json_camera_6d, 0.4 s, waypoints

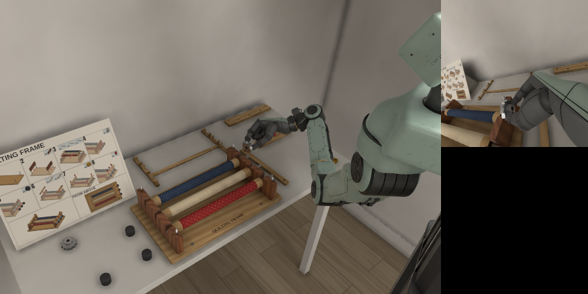R 121 -13 1493, -66 74 -12, -62 -45 65, 8, tips 19 39 148, 21 76 151, 8 54 76, -14 51 67. Base. Camera 1871, 4 -77 -63
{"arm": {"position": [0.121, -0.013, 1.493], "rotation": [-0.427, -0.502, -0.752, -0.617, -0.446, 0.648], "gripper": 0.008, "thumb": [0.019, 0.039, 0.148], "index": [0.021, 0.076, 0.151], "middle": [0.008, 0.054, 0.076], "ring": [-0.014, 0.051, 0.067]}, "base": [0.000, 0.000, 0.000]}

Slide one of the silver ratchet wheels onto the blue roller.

{"arm": {"position": [0.159, -0.003, 1.540], "rotation": [-0.388, -0.609, -0.691, -0.616, -0.387, 0.687], "gripper": 0.000, "thumb": [0.022, 0.054, 0.144], "index": [0.024, 0.057, 0.144], "middle": [0.008, 0.052, 0.077], "ring": [-0.014, 0.051, 0.068]}, "base": [-0.001, 0.000, 0.001]}
